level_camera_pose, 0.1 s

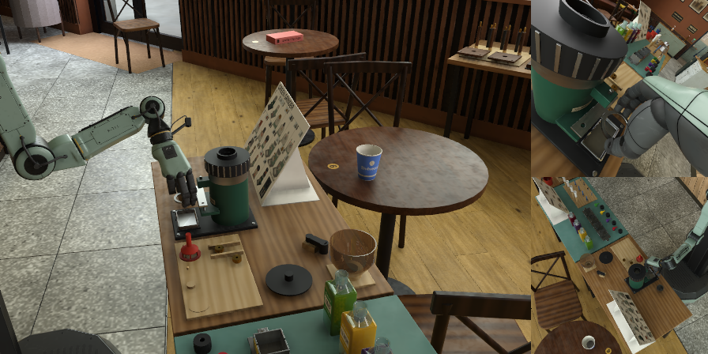R -244 776 1290, 6 100 1, 45 -2 -89, 54, tips 19 18 149, 30 91 150, 7 91 150, -14 52 67. Base. Camera 1680, 0 49 87, 100 1 0
R439694573506600501545498411054t500500500i500500500m500500500r500500500 B500500500

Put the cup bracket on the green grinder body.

R439694573507600502545499411039t502536492i497481496m500483495
